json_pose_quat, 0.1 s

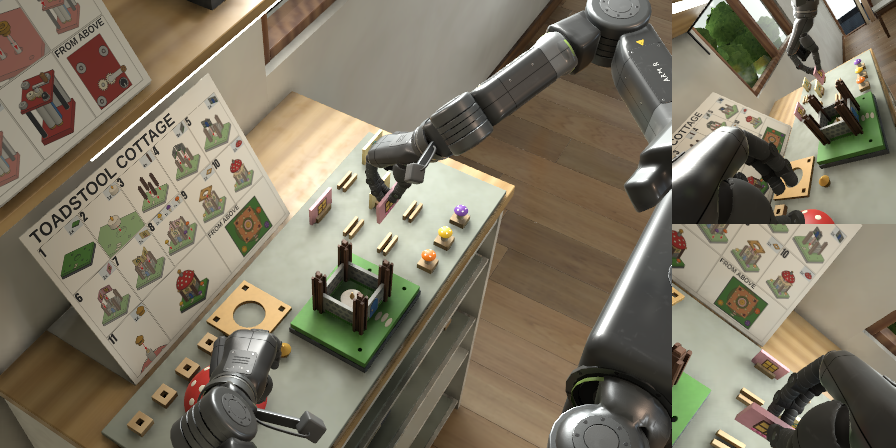R 475 -152 998, 0 0 -100, 100 0 0, 2, tips 15 38 124, 24 55 125, 6 55 125, -9 41 58, -21 40 53. L 430 254 1041, 13 -28 -95, -40 86 -31, 21, tips 15 -29 125, 24 -65 126, 7 -65 125, -10 -40 66, -22 -39 60. Base. Camera 41 686 2014, 35 -55 -76, -84 -54 0
{"right": {"position": [0.475, -0.152, 0.998], "rotation": [0.000, -0.709, -0.705, 0.001], "gripper": 0.002, "thumb": [0.015, 0.038, 0.124], "index": [0.024, 0.055, 0.125], "middle": [0.006, 0.055, 0.125], "ring": [-0.009, 0.041, 0.058], "little": [-0.021, 0.040, 0.053]}, "left": {"position": [0.430, 0.254, 1.041], "rotation": [0.035, -0.213, 0.964, -0.153], "gripper": 0.021, "thumb": [0.015, -0.029, 0.125], "index": [0.024, -0.065, 0.126], "middle": [0.007, -0.065, 0.125], "ring": [-0.010, -0.040, 0.066], "little": [-0.022, -0.039, 0.060]}, "base": [0.000, 0.000, 0.000]}

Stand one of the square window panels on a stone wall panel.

{"right": {"position": [0.479, -0.100, 1.025], "gripper": 0.000, "thumb": [0.016, 0.045, 0.122], "index": [0.023, 0.052, 0.124], "middle": [0.006, 0.052, 0.123], "ring": [-0.010, 0.042, 0.058], "little": [-0.021, 0.041, 0.053]}, "left": {"position": [0.430, 0.254, 1.042], "index": [0.024, -0.064, 0.126], "ring": [-0.010, -0.041, 0.065], "little": [-0.021, -0.039, 0.059]}}
